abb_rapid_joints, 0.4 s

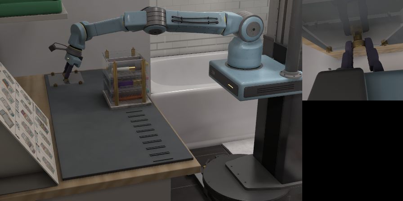R joints -1 80 -55 42 60 68 110, 832 -162 33, 44 8 -89, -16 99 1, 22. Torso joints 505. Base. Camera 968 1672 665, -25 -89 -39, -96 28 -1
MoveAbsJ [-0.7,80.1,-55.3,42.0,60.1,67.8,109.7], vmax, fine, tool0;
g_MoveTo 22.5;
Set_torso [505.0];
Set_base [0.0,0.0,0.0];

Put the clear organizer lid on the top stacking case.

MoveAbsJ [-0.8,79.6,-55.3,42.2,59.8,68.2,109.7], vmax, fine, tool0;
g_MoveTo 0.0;
Set_base [0.0,0.2,0.0];
